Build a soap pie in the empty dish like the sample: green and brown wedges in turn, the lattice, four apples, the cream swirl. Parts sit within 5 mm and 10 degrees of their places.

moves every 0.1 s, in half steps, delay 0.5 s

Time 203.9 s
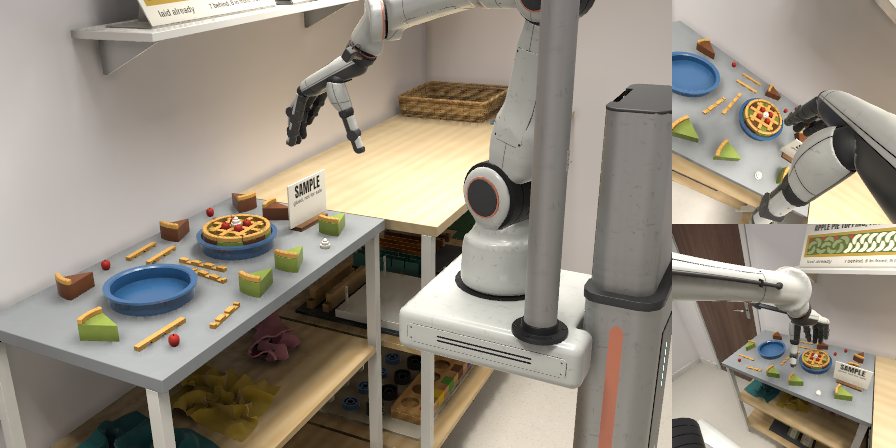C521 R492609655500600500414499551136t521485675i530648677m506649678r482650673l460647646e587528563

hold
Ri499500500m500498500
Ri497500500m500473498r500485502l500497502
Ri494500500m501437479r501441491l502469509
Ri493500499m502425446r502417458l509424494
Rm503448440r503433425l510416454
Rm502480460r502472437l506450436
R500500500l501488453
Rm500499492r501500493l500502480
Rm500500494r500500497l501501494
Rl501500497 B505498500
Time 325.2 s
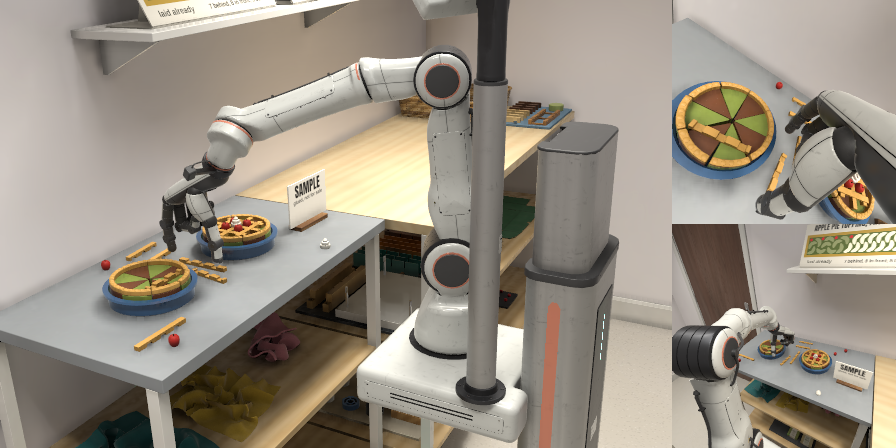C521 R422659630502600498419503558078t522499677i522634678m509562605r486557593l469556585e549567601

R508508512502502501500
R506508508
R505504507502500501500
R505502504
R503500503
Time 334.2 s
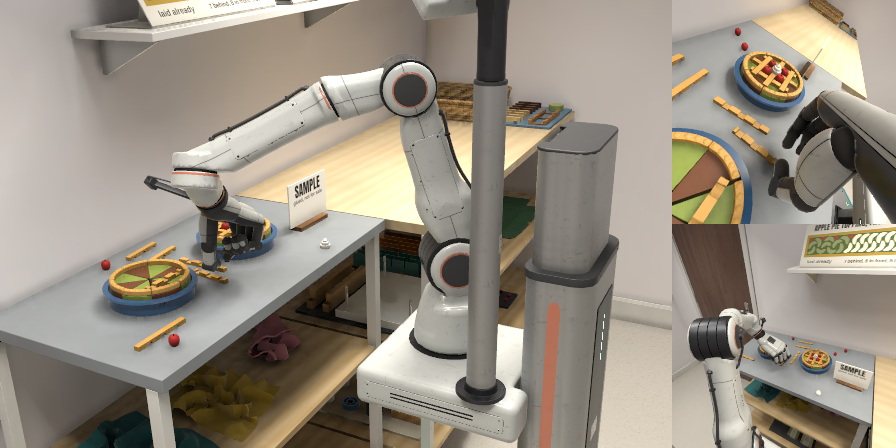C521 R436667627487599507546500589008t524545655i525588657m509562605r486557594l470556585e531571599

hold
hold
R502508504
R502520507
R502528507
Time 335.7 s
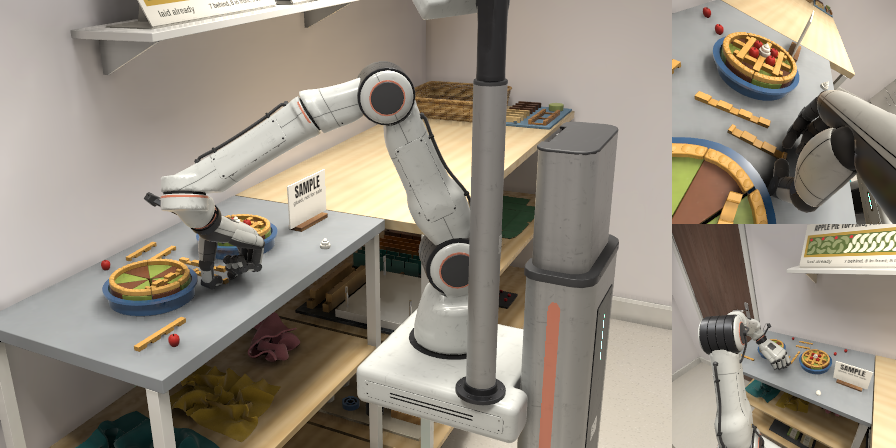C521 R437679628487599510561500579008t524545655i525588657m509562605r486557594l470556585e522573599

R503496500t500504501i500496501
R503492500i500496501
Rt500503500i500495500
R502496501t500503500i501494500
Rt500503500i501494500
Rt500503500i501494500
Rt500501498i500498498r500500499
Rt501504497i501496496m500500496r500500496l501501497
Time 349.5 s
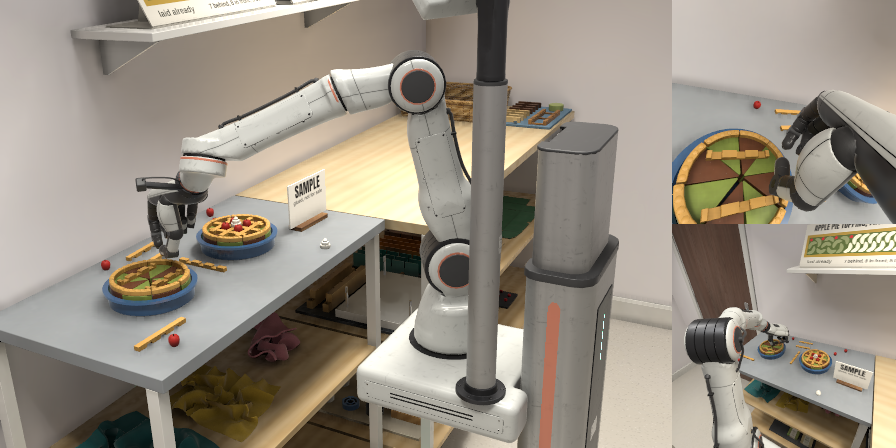C521 R406659628480598503455488589005t524548654i525586657m509562605r486557594l469555584e536569600

R528506516497538503500
R528506516497538503500
R527506515499538504500
R527508515499536504500
R527508515499536504500
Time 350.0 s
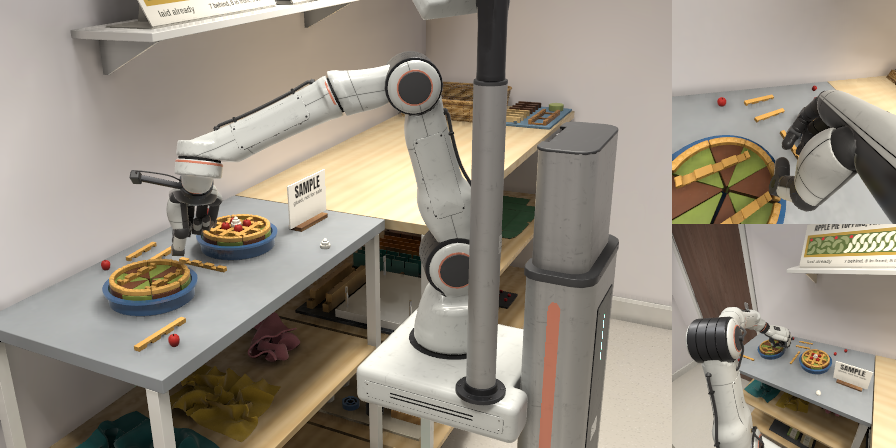C521 R413659632478597506489492599005t524548654i525586657m509562605r486557594l469555584e534570600

R528510516499538504500
R527512515499538504500
R527516515501538506500
R527518515501538506500
R527520515501536506500
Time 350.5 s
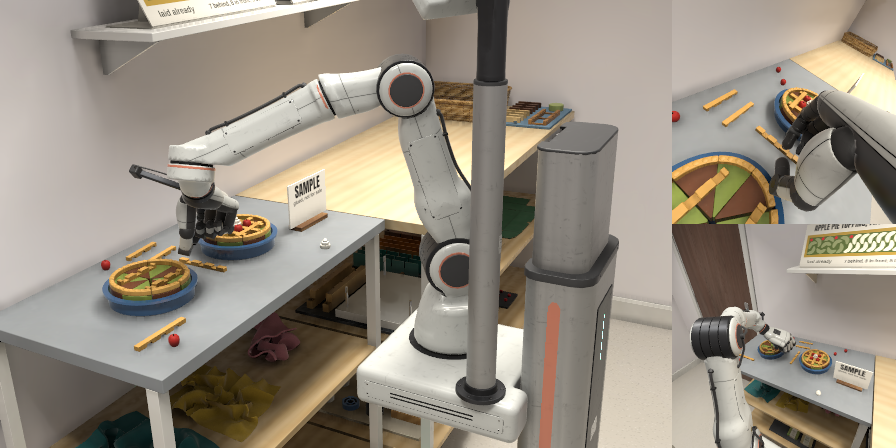C521 R420661636476596511524495597005t524548654i525586657m509562605r486557594l469555584e531571600

R525518513501534506500
R522516511502530504500
R518512510500524503500
R514508509502518501500
R510506506502512501500
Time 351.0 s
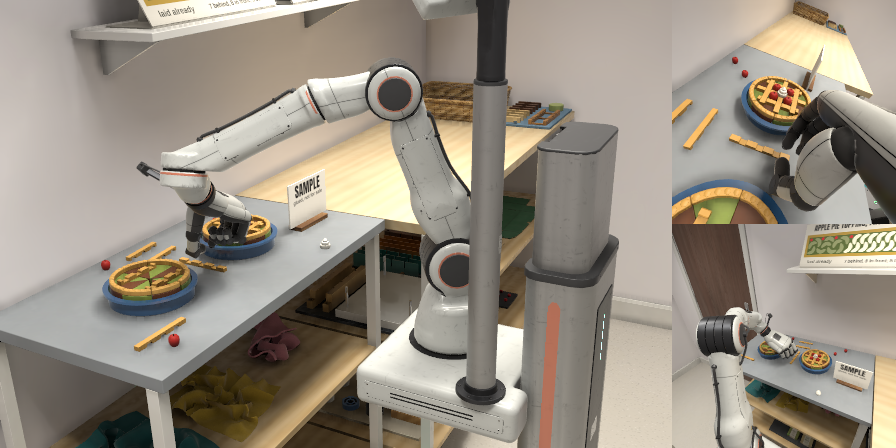C521 R427665640475595520557498582005t524548654i525586657m509562605r486557594l469555584e525572600

R507504504500506500500
hold
R502498501
hold
Rt500497500i499503500
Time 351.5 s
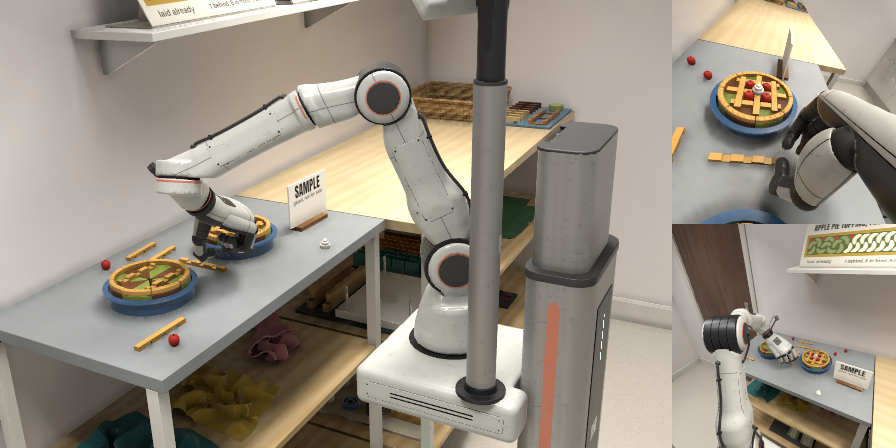C521 R432669643477594527576500565005t524548654i525586657m509562605r486557594l469555584e521574601

R502508504t500496500i499504500
R501518506
R501526506i500501500
R502528504500502500500
R503526503
R503522503
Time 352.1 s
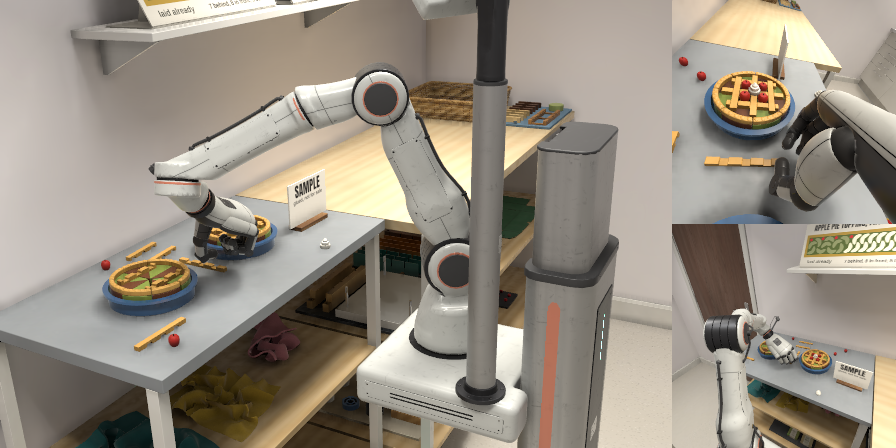C521 R433669643478594528578500563006t524547654i525587657m509562605r486557594l469555584e520574601

R503516500
R503512500
hold
hold
Rt500500501
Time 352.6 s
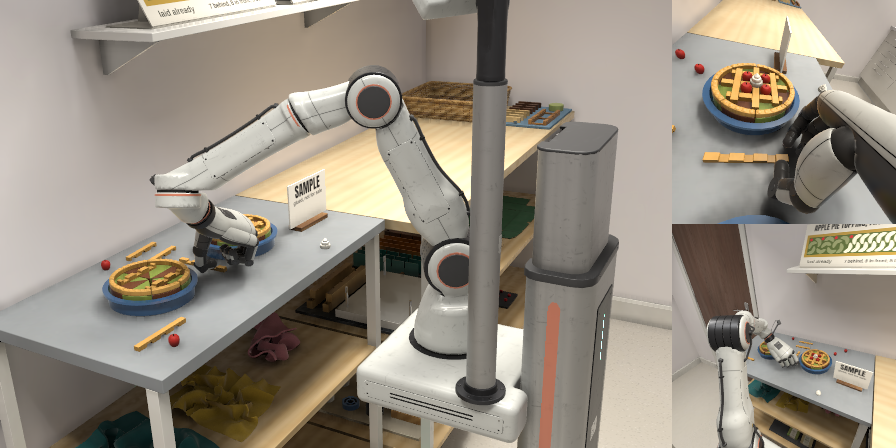C521 R432676645478594528578500562011t524544654i525590657m509562605r486557594l469555584e517576601

hold
Rt500503501i500498500
R502498501t500505500i500495500
R502494501
Rt500503500i501495500
Rt500502500i501495500
Rt500502500i501495500
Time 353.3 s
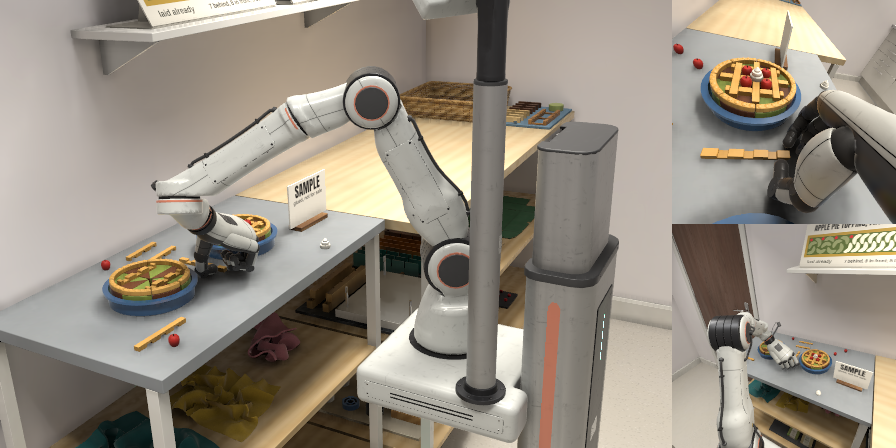C521 R432679644478594528578500562011t525544654i525589656m509562605r486557594l469555584e516576601

Rt500503500i500495500
Rt500504500i500495500
Rt500501499i500498499
R503498500t501503498i501496497m500500497r500500497l501501497
R511498493t500506496i501493495m500499495r500500496l501501496
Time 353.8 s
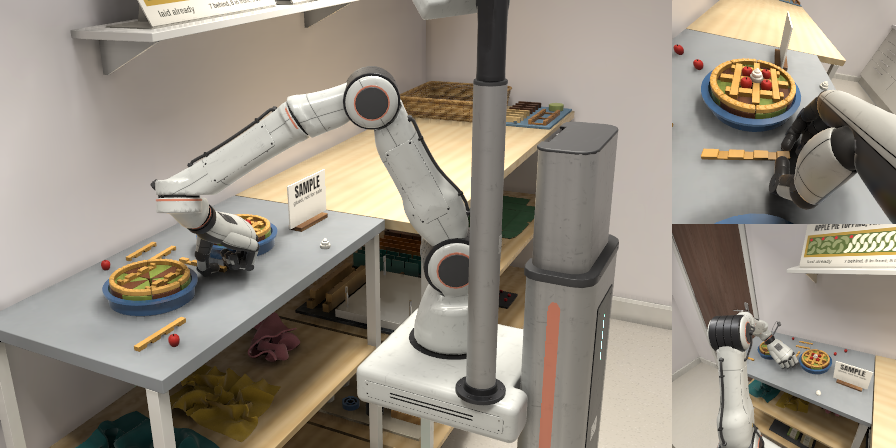C521 R432678645478594528578500562001t525549655i526582657m509562605r486557594l469555584e517576601

R523496485i501494497r500500496
R531496479t500507497i501493497m500500495r500500496l501501496
R533498476t500506498i501494498m500500495r500500496
R536500473t500505498i501495498m500500496r500501496l501501497
R533498473m500500496r500501496l500501497
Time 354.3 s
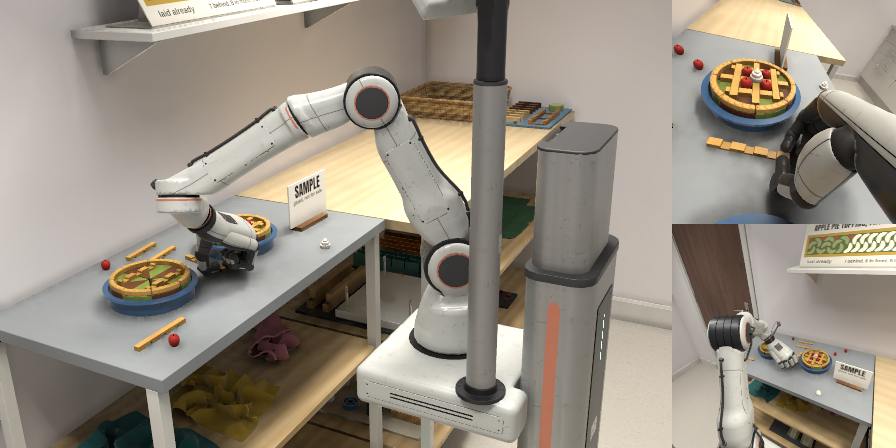C521 R432678644478594528578500562000t525551654i526579656m509562603r486557592l470556583e517576601

R529498478m500500496r499501496l500501497
R525498482t501506497m500500496r499501496l500501497
R520500488t501505498m500501497r499501497l500501497
R513500490t500503499i500497499m500502498r500502498
Rl501500500
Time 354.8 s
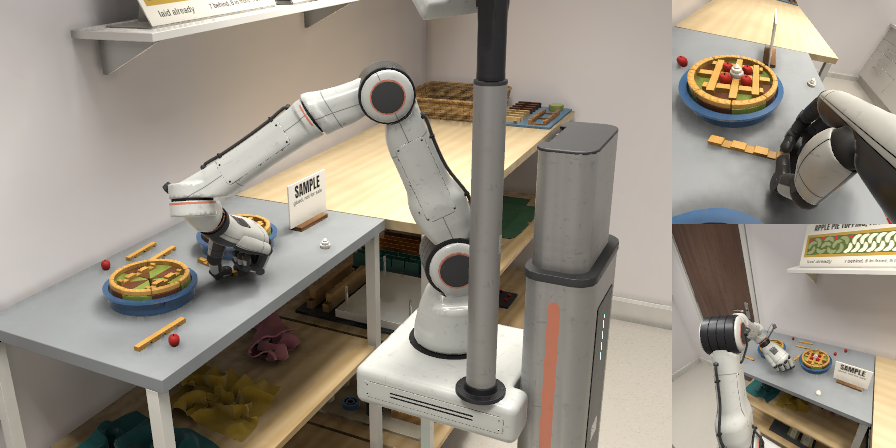C521 R440678638478593528578500563000t525551654i526579657m509561596r486558586l470558577e523573599

Rm500501501r500501500l500499501
R502500501r500500501
hold
hold
hold
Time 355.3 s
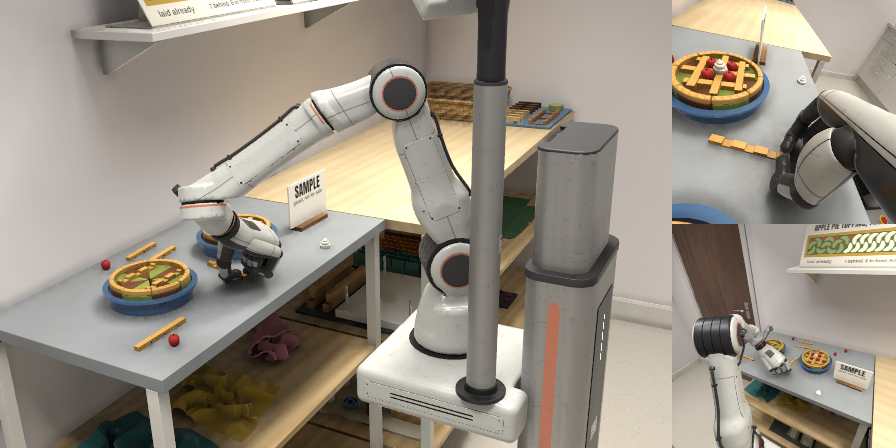C521 R445678633478593528578500562000t525551654i526579657m509563590r486559581l469559573e527572598

Rt500501499i500499499
Rt500499500i500499500
Ri500501500
Rt500498500i500502500
Rt500498500i500503500
Rt500497500i499503500
Rt500495500i499507500m500500503r500498503l501498503
